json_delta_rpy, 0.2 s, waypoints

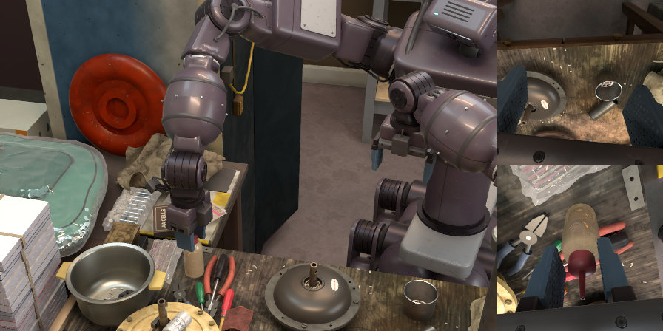R 693 -424 98, -1 0 -100, -100 1 1, 34. L 456 -57 240, 0 0 -100, 0 100 0, 94. Camera 1664 220 1072, -73 -38 -56, -45 89 -1

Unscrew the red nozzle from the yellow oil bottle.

{"right": {"position": {"x": -0.1, "y": 0.0, "z": 0.5}, "rotation": {"roll": 0.4, "pitch": 0.6, "yaw": 0.0}, "grip": 0.28}, "left": {"position": {"x": 0.0, "y": 0.2, "z": 0.0}, "rotation": {"roll": 0.1, "pitch": 0.0, "yaw": -0.1}}}
